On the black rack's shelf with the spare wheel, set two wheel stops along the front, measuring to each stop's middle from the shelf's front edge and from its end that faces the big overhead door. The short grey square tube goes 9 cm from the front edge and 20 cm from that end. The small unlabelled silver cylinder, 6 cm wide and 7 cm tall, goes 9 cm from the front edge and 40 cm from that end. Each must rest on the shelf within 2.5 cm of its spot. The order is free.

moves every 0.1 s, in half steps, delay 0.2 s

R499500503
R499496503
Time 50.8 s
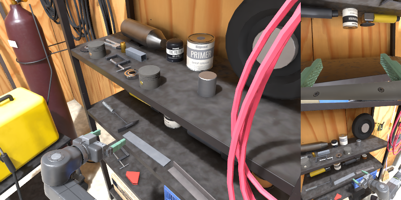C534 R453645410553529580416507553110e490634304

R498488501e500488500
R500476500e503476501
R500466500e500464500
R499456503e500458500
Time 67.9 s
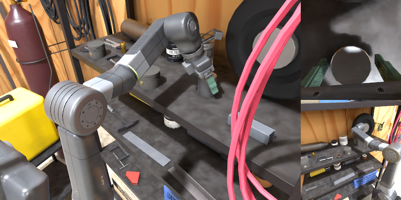C534 R541607425539591512529500404089e453571355

R497498499502500499460
R497498499502500499460
R497500499500500500460
hold
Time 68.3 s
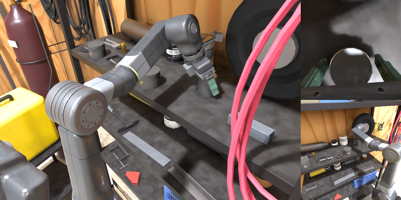C534 R541607425539591512529500404089e453571355

R497500499500500500460
R497498499500500500460
R497498499500500500490
R497498499500500500490
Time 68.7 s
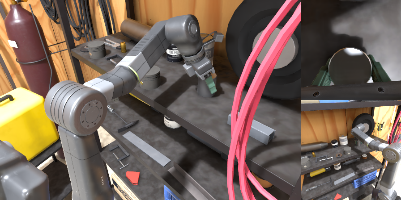C534 R541608425539591512529500404060e453571355

R497498499500500500490
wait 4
R497480497
R493460494
R490452493
R490454492
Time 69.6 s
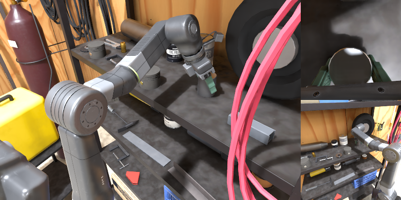C534 R541607425539591512529500404060e453571355

R493470494
hold
R497496499
hold
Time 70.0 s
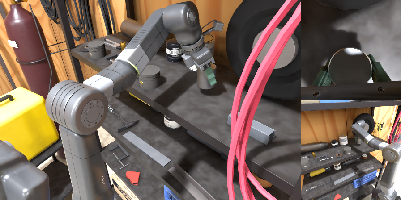C534 R540599424539591512529500404060e453571355

R494496496
R483494486
R469492475
R453494460
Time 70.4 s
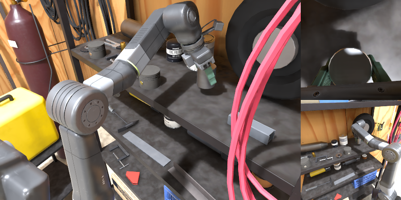C534 R540599424539591512529500404060e453571355

R443502452
R450518457
R462534469
R480538485
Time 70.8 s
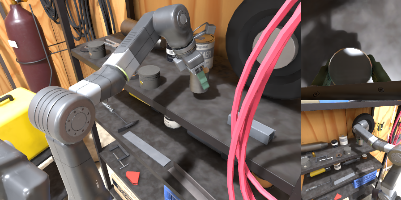C534 R531599417539591512529500404060e446570346

R492530493
R497518499
R497508499500500500530
R497500499
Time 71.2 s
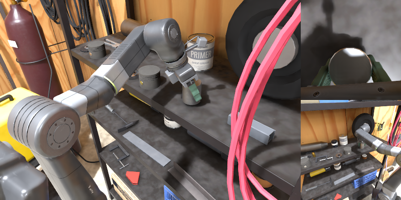C534 R526607412539591512529500404060e442570339

hold
hold
hold
hold
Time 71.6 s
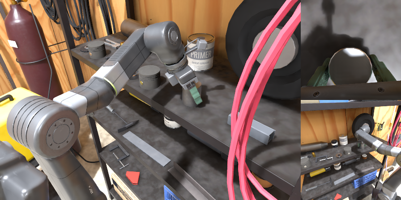C534 R526608412539591512529500404081e442570339

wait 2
R492482497
R482462495
R468440488
R458428480
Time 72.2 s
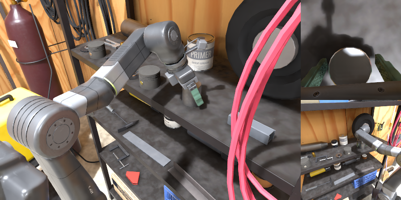C534 R526606412539591512529500404090e442570339

R445432466
R434446453
R432464443
R437478443
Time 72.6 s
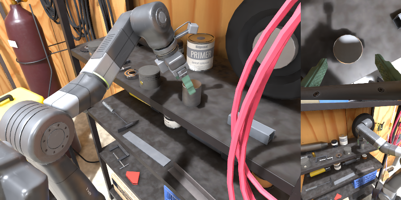C534 R518593408539591512529500404090e439570334

R450488455
R466492469
R484498485
hold
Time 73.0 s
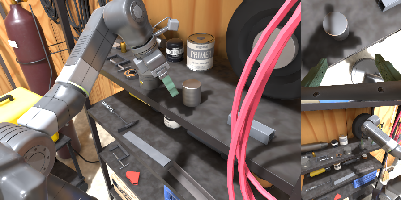C534 R505587397540591512529500404090e434572321

hold
hold
hold
hold
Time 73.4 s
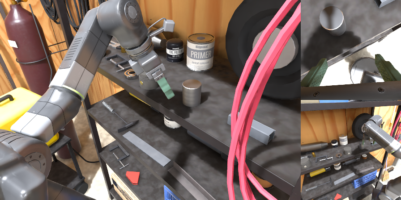C534 R503587395539591512529500404090e434573319

R499500503
R500500504
hold
hold
hold
